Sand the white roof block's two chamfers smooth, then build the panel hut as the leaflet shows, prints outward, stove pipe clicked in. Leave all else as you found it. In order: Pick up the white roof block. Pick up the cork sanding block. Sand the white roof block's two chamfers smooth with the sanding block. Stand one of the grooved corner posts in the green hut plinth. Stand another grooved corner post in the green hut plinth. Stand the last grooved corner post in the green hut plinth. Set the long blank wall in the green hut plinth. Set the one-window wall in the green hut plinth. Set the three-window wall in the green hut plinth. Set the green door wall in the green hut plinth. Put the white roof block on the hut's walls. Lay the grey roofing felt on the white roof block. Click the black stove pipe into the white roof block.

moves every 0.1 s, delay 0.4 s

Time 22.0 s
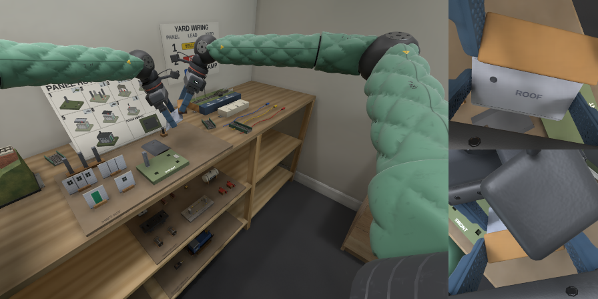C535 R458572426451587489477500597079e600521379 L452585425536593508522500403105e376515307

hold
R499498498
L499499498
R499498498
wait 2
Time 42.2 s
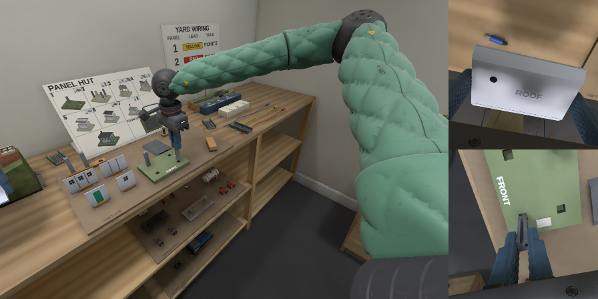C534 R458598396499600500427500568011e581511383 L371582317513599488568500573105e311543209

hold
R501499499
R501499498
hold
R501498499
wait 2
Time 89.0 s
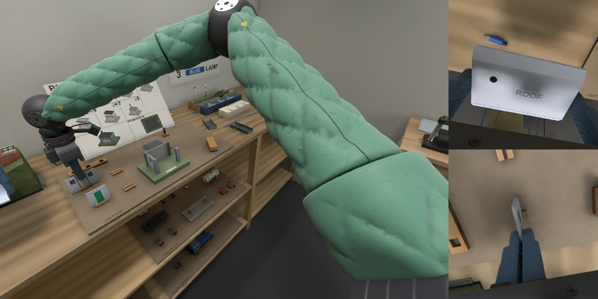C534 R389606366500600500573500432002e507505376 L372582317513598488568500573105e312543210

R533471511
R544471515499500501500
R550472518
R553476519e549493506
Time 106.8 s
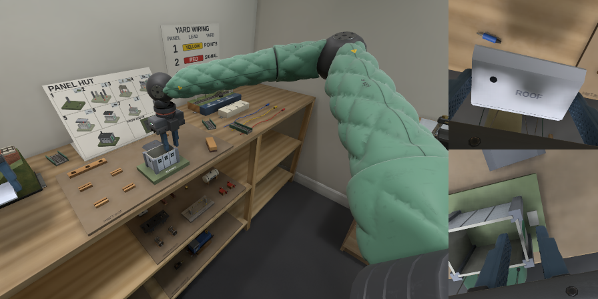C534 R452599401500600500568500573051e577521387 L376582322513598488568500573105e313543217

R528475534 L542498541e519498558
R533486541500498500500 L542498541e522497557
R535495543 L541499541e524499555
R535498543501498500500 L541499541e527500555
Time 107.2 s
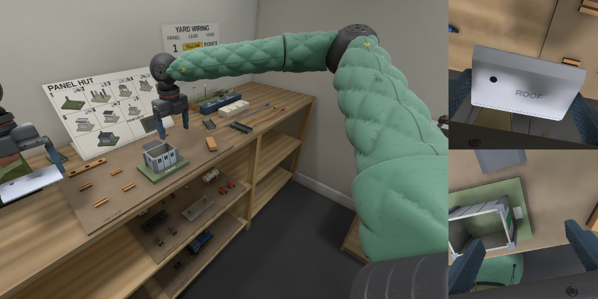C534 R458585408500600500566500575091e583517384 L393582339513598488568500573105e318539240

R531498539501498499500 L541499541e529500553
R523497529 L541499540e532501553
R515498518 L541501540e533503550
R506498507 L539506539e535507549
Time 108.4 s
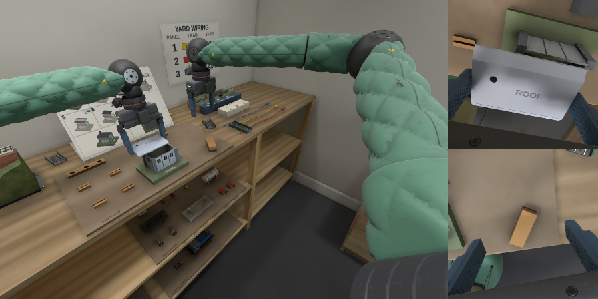C535 R479582435500600500563500577091e594520381 L441593388513598487568501573105e353541297

hold
hold
hold
hold
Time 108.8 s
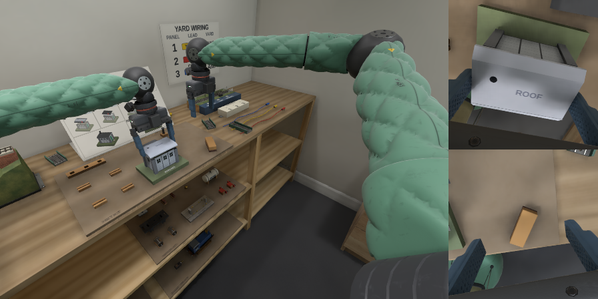C535 R479582435500600500563500577091e594520381 L444596391513598488568500573105e356543300

R499497498
R498497498
hold
hold
hold
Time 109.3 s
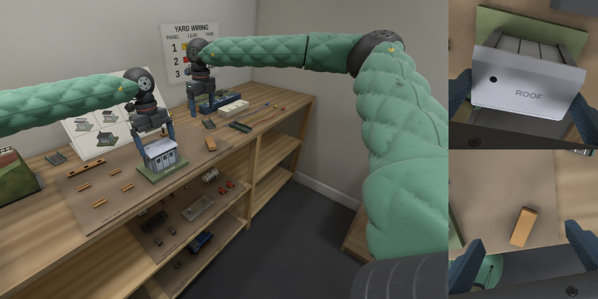C535 R479582435500600500563500577091e594520381 L444596391513598488568500573105e356543300

hold
R500498498
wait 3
L500499498
L500500498
L500501498
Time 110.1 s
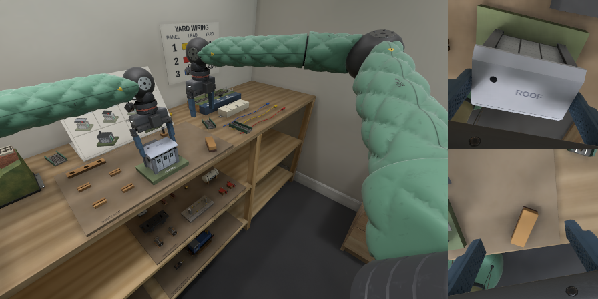C535 R479582435500600500563500577091e594520381 L444596391513598488568500573105e356543300

L500501498
L500502499
L500502499
L500502499
L500501498
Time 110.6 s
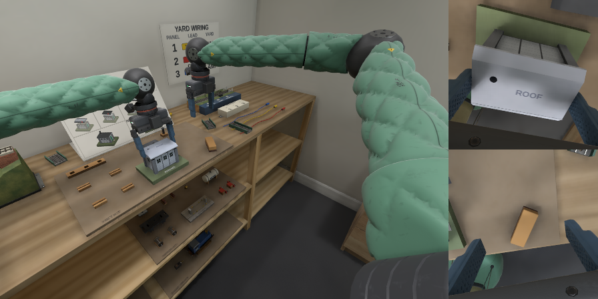C535 R479582435500600500563500577091e594520381 L444597391513598488568500573105e356543300

hold
hold
hold
L500499499500499500510
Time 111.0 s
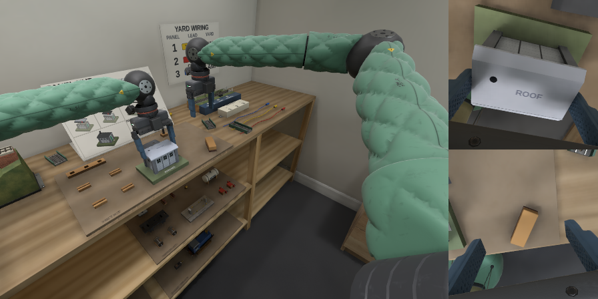C535 R479582435500600500563500577091e594520381 L444599391513599488568500573105e356544300

hold
hold
hold
hold
hold
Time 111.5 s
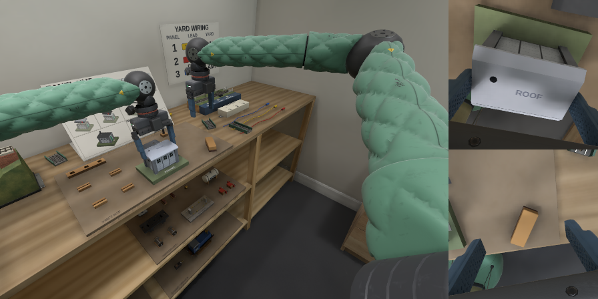C535 R479582435500600500563500577091e594520381 L444599391513599489567500574110e356544300

R494502497 L500495498
R486507495 L499490498
R473514492 L499483498
R463520490e463506512 L497478496
R455525488e456507513 L491474490
R453525488e453510513 L482473482
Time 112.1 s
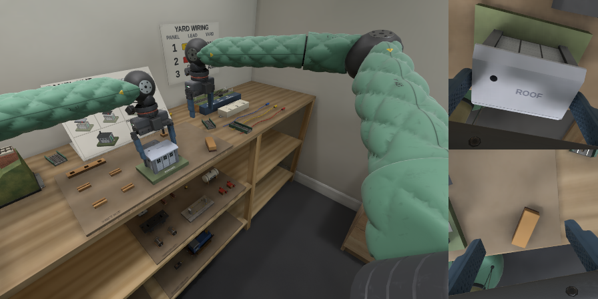C535 R476584434500600500563500577091e592521382 L444597391513599489567500574110e356543299

R450527487e450513513 L472474471e478490477
R451527487e449514511 L465479463e471494469
R452527487e450516509 L461487460e468500465
R453527488e449517508 L459492459e468504461
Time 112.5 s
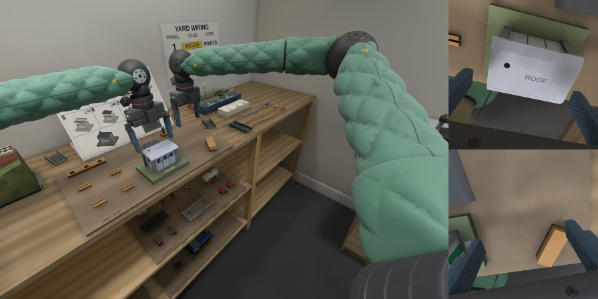C535 R459594430500600500563500577091e577522386 L441588387513599489567500574110e353539296

R458525489 L458497458e468506459
R467521491 L458499457e470508458
R479514494 L459499457e472508457
R489507496 L459498457e473507454
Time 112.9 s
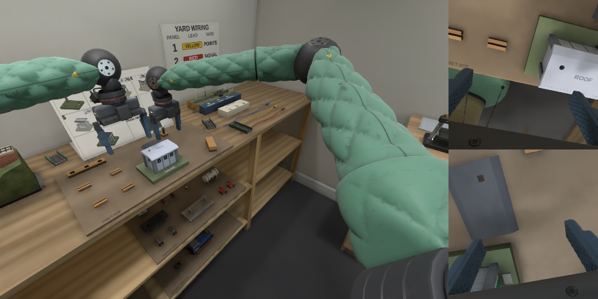C535 R439606425501600500563500577091e558526390 L425582372513599489567499574110e339536279

R497503498 L460498458e476509455
L463498462e480508458
L472499472
L484499483
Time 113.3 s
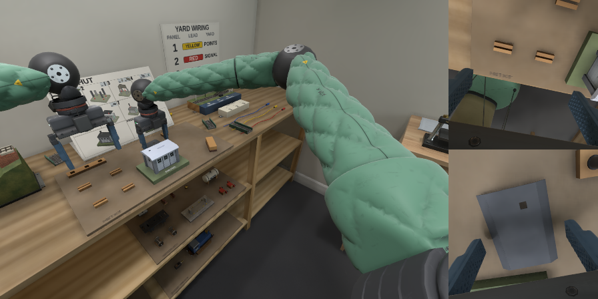C535 R429613423501600500563499577091e549529390 L408582354513599489567499574110e327537259

L493499491
L498499497499500500500
hold
hold
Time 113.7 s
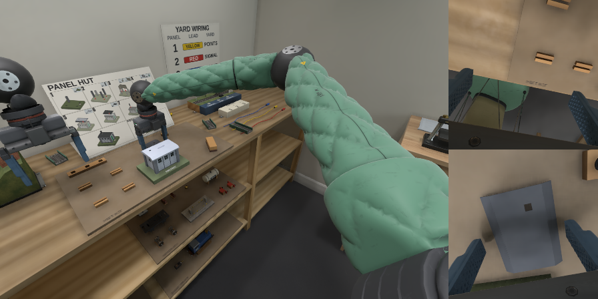C534 R429613423500600501563499577091e549530391 L396582343513599489567499574110e320539244

hold
hold
R502498500 L502498499
L503498500
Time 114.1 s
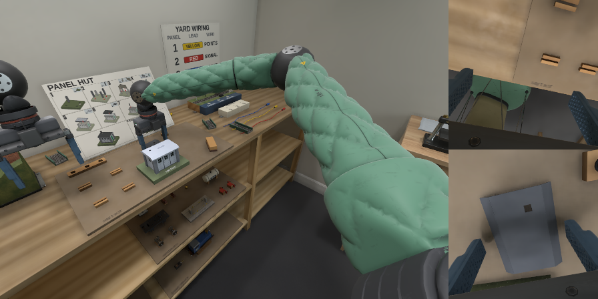C535 R429613423500600500563499577091e549530391 L395582342513598488567500574110e319539243

hold
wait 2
R502500499
R502503499
R503506499500500501500
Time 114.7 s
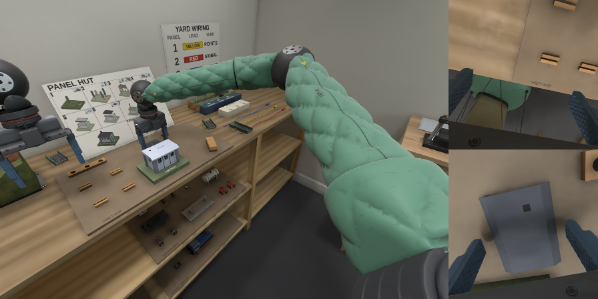C535 R429613423500600500563499577091e549529391 L396582342513598488567500574110e320539244

R502508499
R502507499
R501504499
R501501499
hold
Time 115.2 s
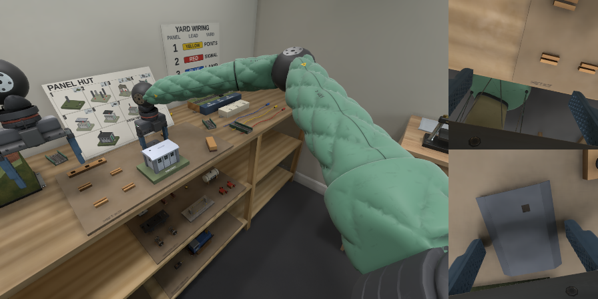C535 R430616423500600500563500577091e550531391 L396582342513598488567500574110e320539244

hold
R501501500500500500460
R501501500500500500460
R501501500500500500460
R501501500500500500460
R501501499500500500490
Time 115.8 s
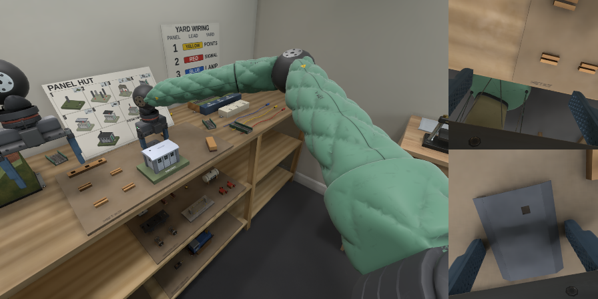C534 R430617423500600500563500577091e550532391 L396582342513598488567500574110e319539244

R501501499500500500490
R501501499500500500490
hold
hold
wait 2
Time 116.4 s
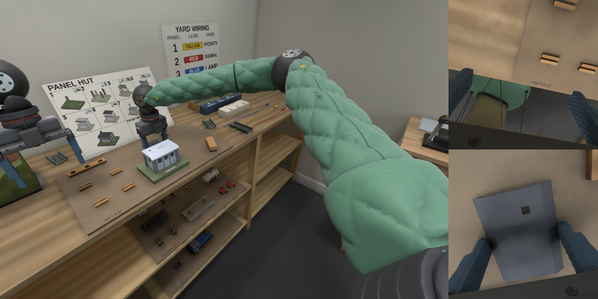C534 R430617423500600500563500577076e549532391 L396582342513598488567500574110e319539244

hold
R501497499
R501492499
R502481499500497500500
R502470498500493500500
R503459495500484501500
R505451491500474500500e502486497
R508451485500464500500e505485497 L501499499
R510455478500458500500e509488497
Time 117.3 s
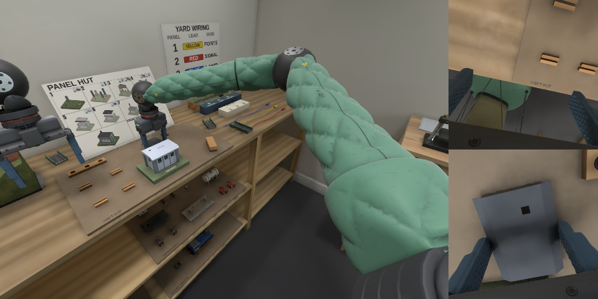C535 R430611423500600500560500580076e551529391 L396582342513598488567500574110e320539244

R517469468500455500500e518495498
R522484459500453500500
R524498454500452500500
R524507453500452499500
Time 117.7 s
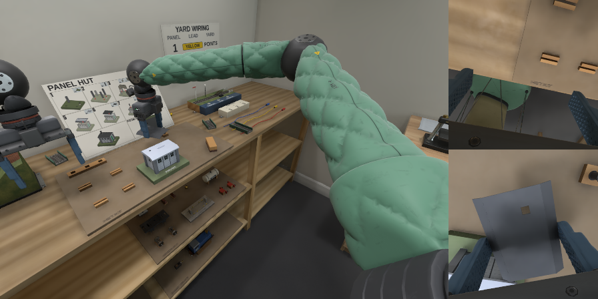C535 R433592417499600500516500599076e557522389 L396582342513598488567500574110e319539244

R519514463499460499500e513514502
R513518474499470499500e506512502
R507516485499482500500
R503509494500493500500
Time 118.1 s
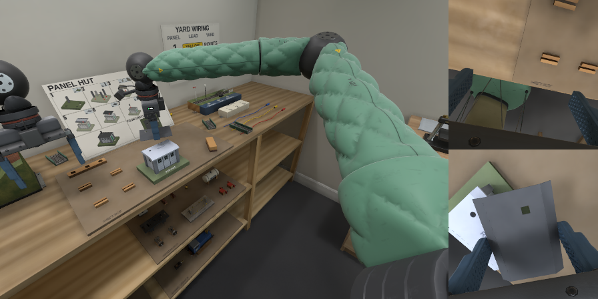C534 R442589400499600501449499586076e568523388 L396582342513598488567500574110e319539244

R501503498500498500500
hold
hold
hold
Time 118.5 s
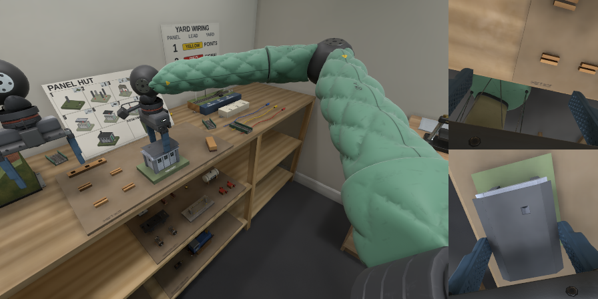C535 R445595392500600500426500567076e571526389 L396582342513598488567500574110e319539244

hold
hold
R500499500
hold
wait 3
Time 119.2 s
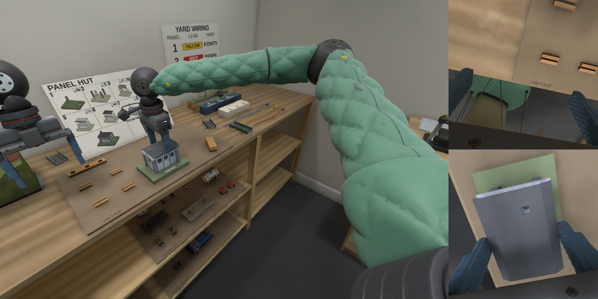C534 R445596393500600500426500567076e571526389 L396582342513598488567500574110e319539244

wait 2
R500500499
hold
R500501498
R500502498
hold
R501501499
hold
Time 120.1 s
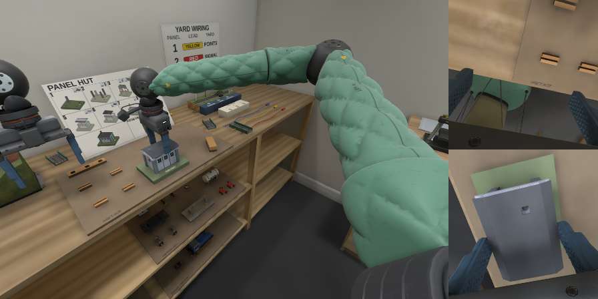C535 R445596393500600500426500567076e571526389 L396582342513598488567500574110e319539244

hold
R501499499500500500513
hold
hold
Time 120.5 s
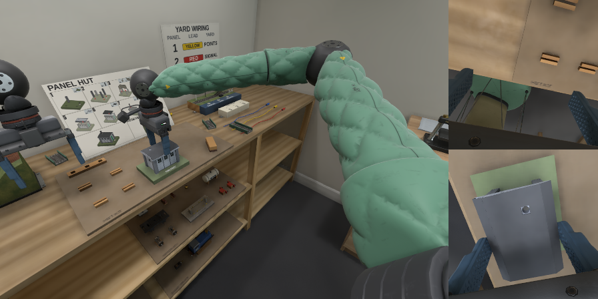C534 R445597392499600500426499567076e571527389 L396582342513598488567500574110e319539244

hold
hold
hold
R500495500
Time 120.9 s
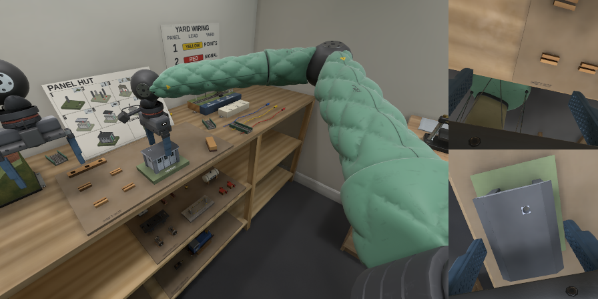C534 R445597392499600500426500567089e571527389 L396582342513598488567500574110e319539244

R500490502
R498484509
R496481518
R493483532
R490488544500500500470e480501503
R488495551
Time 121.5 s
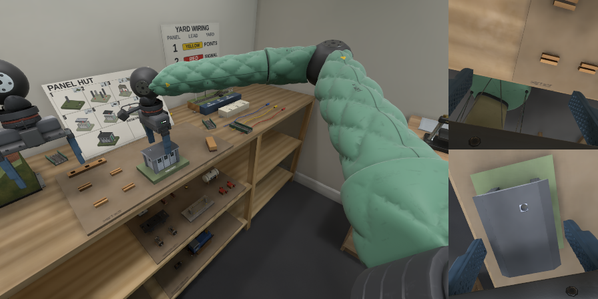C534 R444594394499600500426500567089e571526389 L396582342513598488567500574110e319539244

R487499554501500500460
R488506554501500500460
R488512552501501500467
R489519552e466516504
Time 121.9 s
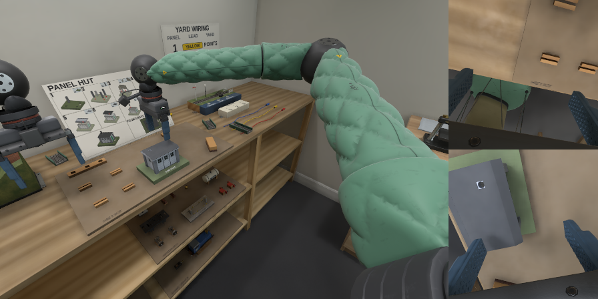C534 R440590411500600499426500567084e565525389 L396582342513598488567500574110e319539244

R489523549
R490522543
R493520534
R496514522
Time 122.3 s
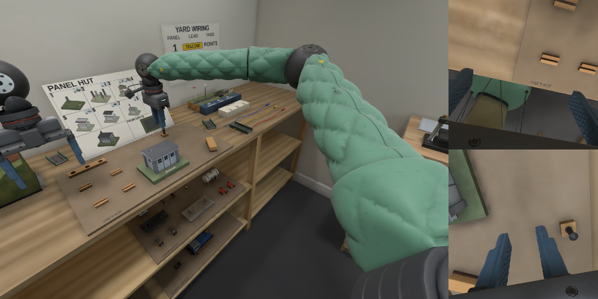C535 R435595433500600499427500568029e555530391 L396582342513598488567500574110e319539244

R498508511
R500503503
hold
hold
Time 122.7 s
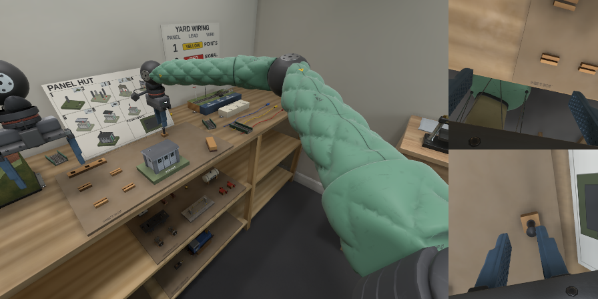C535 R432603448500600499427500568029e546535391 L396582342513598488567500574110e320539243

hold
R500502499
R500505499
R500509499
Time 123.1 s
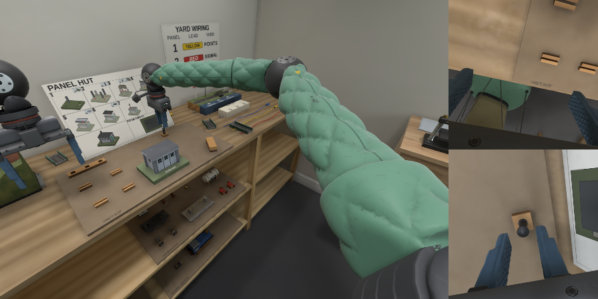C535 R432604449500600500427500568029e546536392 L396582342513598488567500574110e319539243

R501512499
R501511499
R501507499
hold
hold
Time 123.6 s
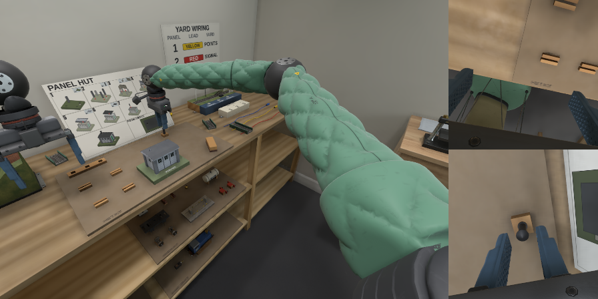C535 R431608449500600500427500568029e545538392 L396582342513598488567500574110e319539243

R501498499500500500470
hold
hold
R501499500
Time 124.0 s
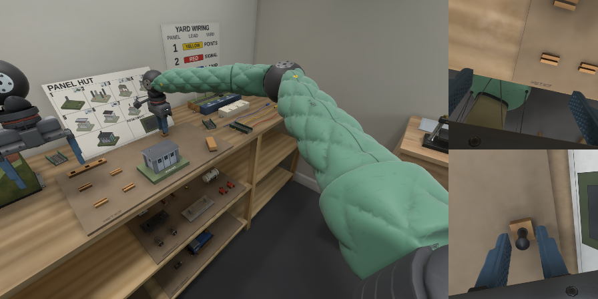C535 R431611449500600500427500568029e545539392 L396582342513598488567500574110e319539243

hold
R501499499
hold
hold
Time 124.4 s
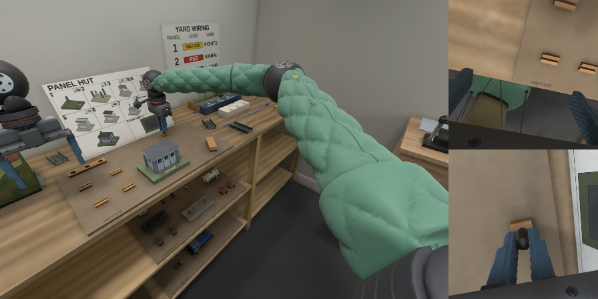C535 R431611449500600500427500568013e545539392 L396582342513598488567500574110e319539243

R501495499
R501490499
R501481498
R501473494
R502464486
R503459477e503483497
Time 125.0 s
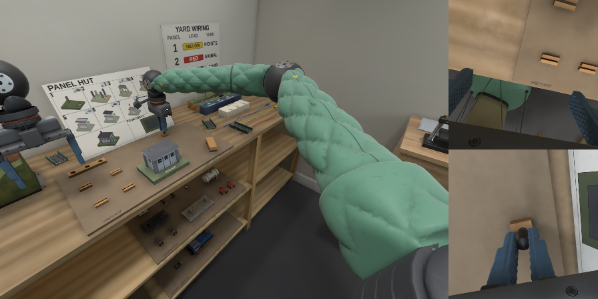C535 R432610449500600500427500568013e545539392 L396582342513598488567500574110e319539243

R504460466e509481496
R505465457e510484497
R506477449e512491498
R506488443499499501500e515493498
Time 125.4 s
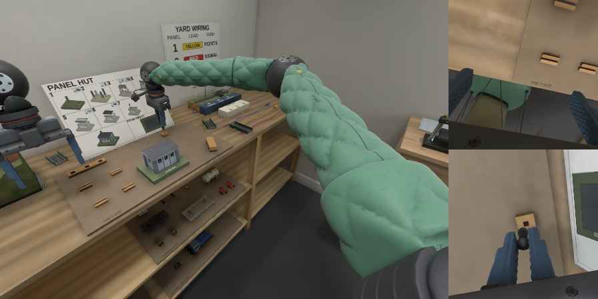C535 R432598445500600500427500568013e549532391 L396582342513598488567500574110e320539243

R507496439e514497499
R507498438e511498499
R507499438500500500500
R506499440
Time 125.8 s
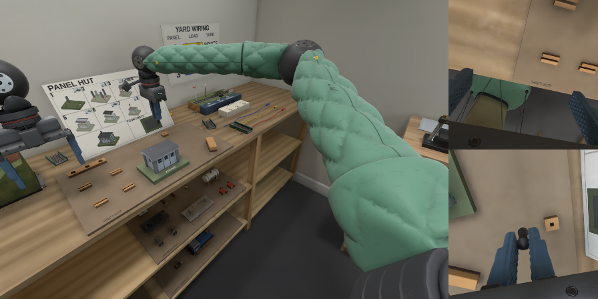C535 R434586427500600501426499568013e557524390 L396582342513598488567500574110e319539244

R505502449
R504504462
R503505478
R502503490
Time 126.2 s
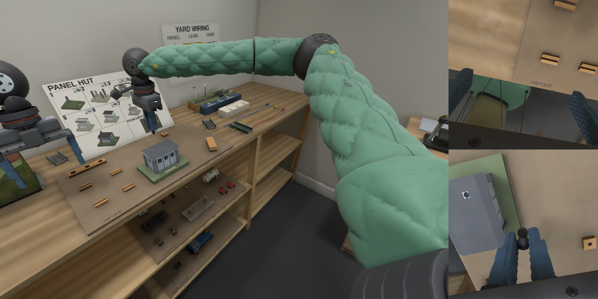C535 R436586401498600502426498567013e564522389 L396582342513598488567500574110e319539244

R501501497
R501500498500500501500
R501499499
hold
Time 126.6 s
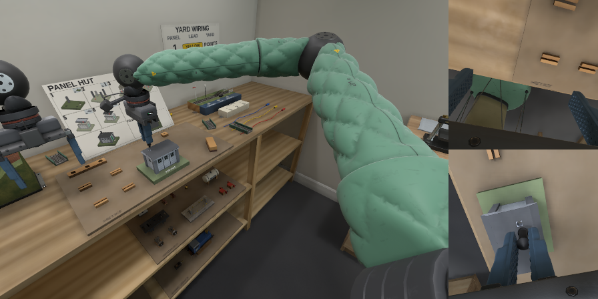C534 R437588388499600501426498567013e564522389 L396582342513598488567500574110e319539244

hold
R500500499
R500502499501500500500
hold
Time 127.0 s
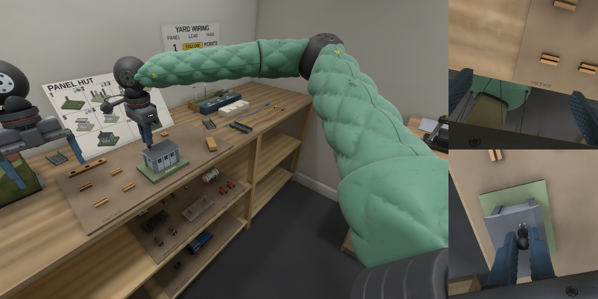C534 R437588388498600501426498567013e565522389 L396582342513598488567500574110e319539244

hold
hold
hold
hold
